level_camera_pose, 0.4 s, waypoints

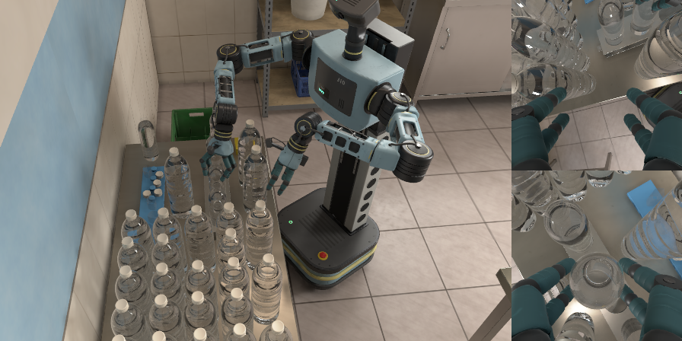R -121 1180 1111, -16 91 -38, -91 1 41, 50, tips 19 -32 131, 19 34 131, -19 33 131, -19 -33 131. L 83 1078 984, -38 91 -18, 19 27 94, 71, tips 19 43 131, 19 -44 131, -19 -44 131, -19 44 131. Base. Camera 1371, 1 72 69, 100 -1 0
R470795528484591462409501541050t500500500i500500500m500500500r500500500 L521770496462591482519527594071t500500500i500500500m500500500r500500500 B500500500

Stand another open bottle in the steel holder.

R470801528484591462409501541034t500509499i500486497m500486497r500513497 L521769496462591482519527594070
